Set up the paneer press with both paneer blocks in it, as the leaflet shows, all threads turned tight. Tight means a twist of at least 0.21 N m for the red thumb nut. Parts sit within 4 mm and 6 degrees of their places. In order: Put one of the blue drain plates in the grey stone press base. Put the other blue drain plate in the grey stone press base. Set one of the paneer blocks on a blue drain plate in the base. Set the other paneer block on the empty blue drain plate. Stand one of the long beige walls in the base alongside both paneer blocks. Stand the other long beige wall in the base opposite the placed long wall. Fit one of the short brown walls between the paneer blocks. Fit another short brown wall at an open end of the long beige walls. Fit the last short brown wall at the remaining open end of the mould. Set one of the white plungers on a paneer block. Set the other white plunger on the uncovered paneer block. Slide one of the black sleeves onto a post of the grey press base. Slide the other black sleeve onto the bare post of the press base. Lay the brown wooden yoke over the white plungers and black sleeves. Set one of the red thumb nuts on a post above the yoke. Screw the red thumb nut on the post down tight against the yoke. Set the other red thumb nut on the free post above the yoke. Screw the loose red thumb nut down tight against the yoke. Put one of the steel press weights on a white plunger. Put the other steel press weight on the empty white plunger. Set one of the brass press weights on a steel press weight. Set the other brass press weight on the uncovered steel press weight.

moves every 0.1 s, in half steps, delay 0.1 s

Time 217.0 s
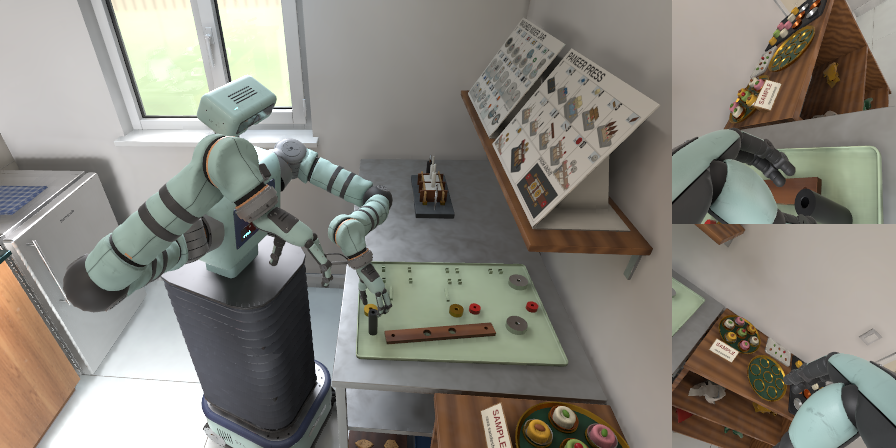C535 R480609377500600500589500454081t513490603i518589604m503590605e401607373 L516692436500600500431500572038t512486605i520436605m505435606e526666521

hold
L499506503
L499516503
L500520504
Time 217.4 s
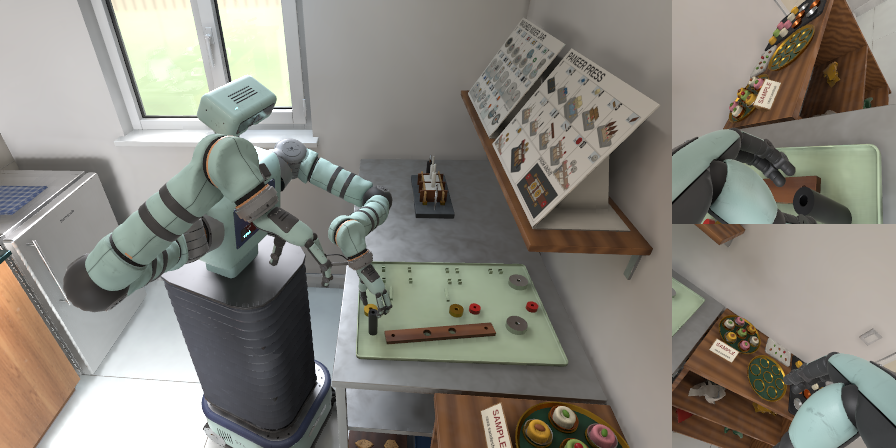C535 R480609377500600500589500454081t513490603i518589604m503590605e401607373 L516694436500600500431500572038t512486605i520436605m505435606e526667521

L500518504
L499514503
L499510503
L499504503
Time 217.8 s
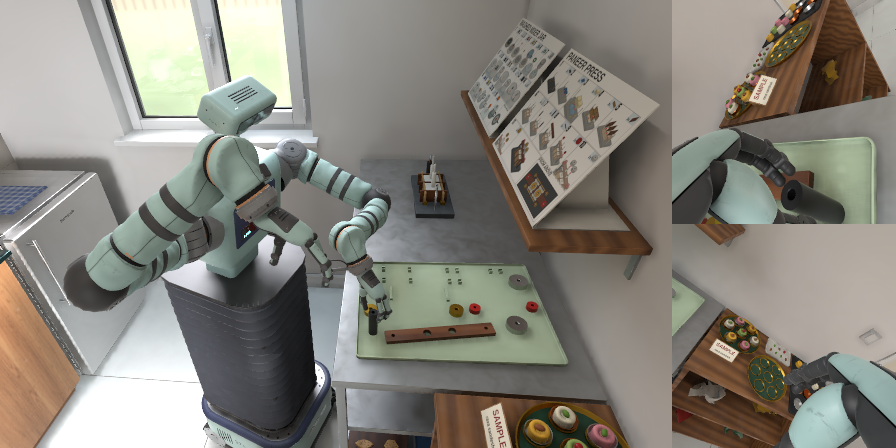C535 R480609377500600500589500454081t513490603i518589604m503590605e401607373 L516698436500600500431500572038t512486605i520436605m505435606e525669522

hold
hold
L499500503t500493500i500506500m500506500
L499502503t500487500i500511500m500512500
Lt500491500m500509500
